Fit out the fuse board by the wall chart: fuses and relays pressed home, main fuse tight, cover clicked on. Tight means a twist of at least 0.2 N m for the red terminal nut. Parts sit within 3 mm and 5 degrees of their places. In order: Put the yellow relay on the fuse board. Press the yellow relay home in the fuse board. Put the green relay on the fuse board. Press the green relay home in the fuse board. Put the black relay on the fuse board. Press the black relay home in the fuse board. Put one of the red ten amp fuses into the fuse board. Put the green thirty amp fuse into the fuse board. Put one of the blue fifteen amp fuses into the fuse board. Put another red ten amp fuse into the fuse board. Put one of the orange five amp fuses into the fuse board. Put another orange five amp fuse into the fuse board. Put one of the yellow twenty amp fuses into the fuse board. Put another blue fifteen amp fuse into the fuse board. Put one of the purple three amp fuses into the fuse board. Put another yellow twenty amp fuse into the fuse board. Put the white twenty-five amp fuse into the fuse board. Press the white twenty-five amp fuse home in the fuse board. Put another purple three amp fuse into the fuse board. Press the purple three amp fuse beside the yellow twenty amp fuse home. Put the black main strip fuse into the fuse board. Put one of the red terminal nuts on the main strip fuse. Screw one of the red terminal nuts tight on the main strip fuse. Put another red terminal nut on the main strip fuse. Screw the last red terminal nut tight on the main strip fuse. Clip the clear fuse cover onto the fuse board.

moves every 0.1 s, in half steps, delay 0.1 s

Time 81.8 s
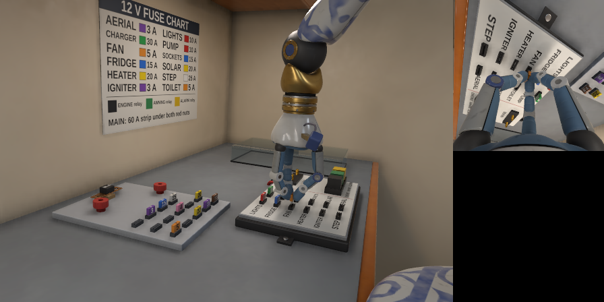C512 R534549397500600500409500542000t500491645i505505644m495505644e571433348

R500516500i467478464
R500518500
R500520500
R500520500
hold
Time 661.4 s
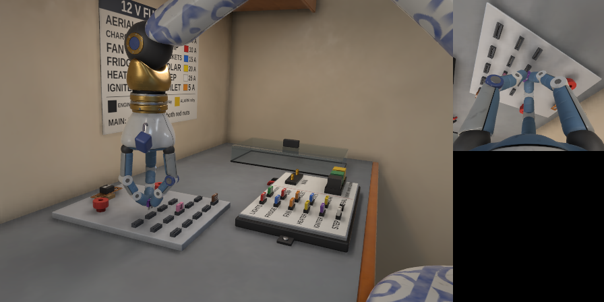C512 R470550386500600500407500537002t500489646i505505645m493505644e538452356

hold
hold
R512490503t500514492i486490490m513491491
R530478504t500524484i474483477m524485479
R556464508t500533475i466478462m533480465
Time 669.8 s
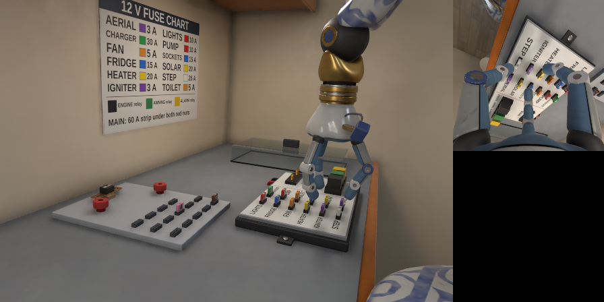C512 R548543390500600500409500541060t500461647i533519647m467519647e580428337

Rt500482500i517510500m483510500
Rt500482500i517510500m483510500
Rt500487500
Rt500488500i511506500m489506500
Rt500487500i512507500m488507500
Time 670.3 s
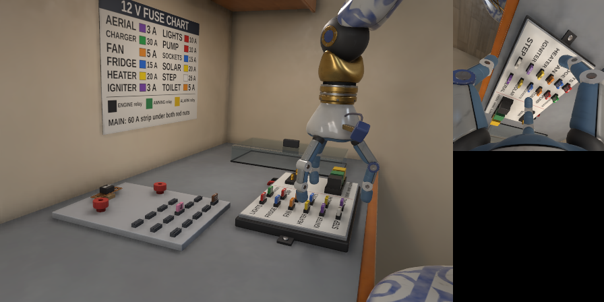C512 R548543390500600500409500541112t500435647i555532647m445532647e580428337

Rt500488501i513508500m487508500
R500498500t500489499i510506499m490506499
hold
Ri502501500
hold
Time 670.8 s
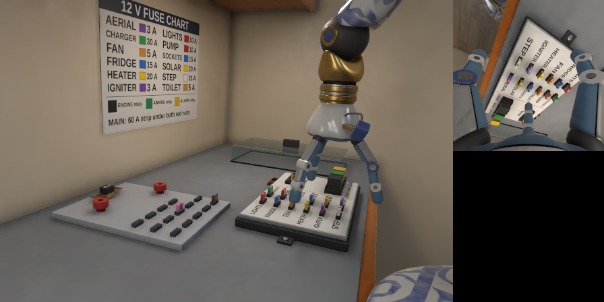C512 R548543390500600500409500541142t500419646i570541646m430541647e580428337

Rm499500500
R494496501t500509500i494497500m505497500
R481488504t500514500i489494500m510494500
R466486505t500512500i490494500m510494500
R456488507502500502500t500508500i491494500m510494500
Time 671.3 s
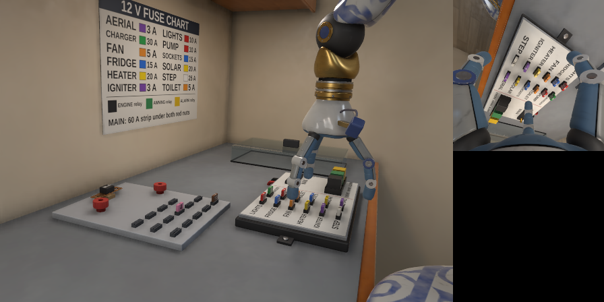C512 R545541391500600500409500541128t500429646i563537647m437536647e579428337

R449492510t500505500i491494500m510494500
R445496511502500502500t500505500i490495500m510494500
R443500510502500502500t500505500i490495500m510494500
R445500509t500506500i490495500m510494500
R447500509502500502500t500507500i490494500m510494500
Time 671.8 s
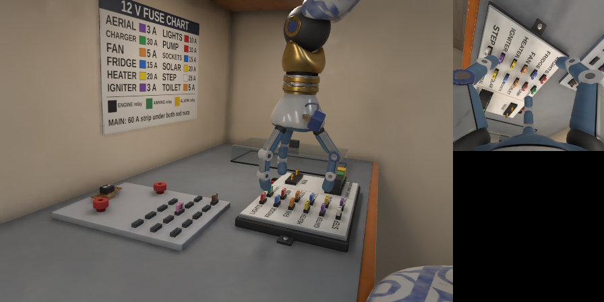C512 R531540393499600501409498541100t500438647i549529647m451528647e575430341

R445500511501498504500t500508500i490494499m510494498
R445500511501498504500t500509500i490494495m510494494
R445500509t500509500i490494491m510494490
R447500509502500502500t500508500i489494487m511494488
R447500509t500510495i490494490m510494491
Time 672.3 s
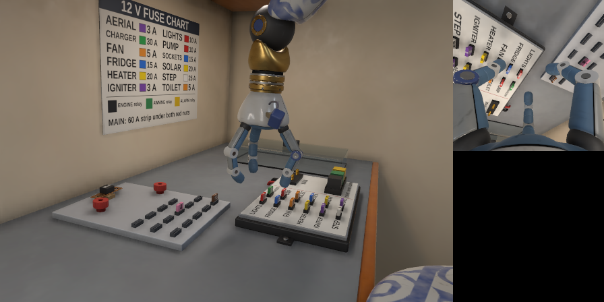C512 R516540396497600502408496540066t500451647i533519640m468518639e568433347

R445500509503500503500t500512491i492495495m505497496
R445500511503498505500t500512488i497498498m503499498
R445500511t500513491i497498500m503499500
R447500509502500502500i498499500
R445500509502500502500t500503501i498499499m502499499
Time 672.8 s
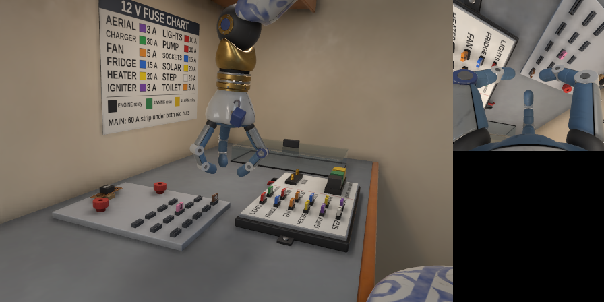C512 R501540398495600503408494539041t500470634i524514633m476514633e561437352

R445498509t500497502i494497497m505497497
R445500511502498502500t500496500i499500500m500499500
R445500509t500501498i501500501
R445500509503500505500e475522519
R447500509t500503499
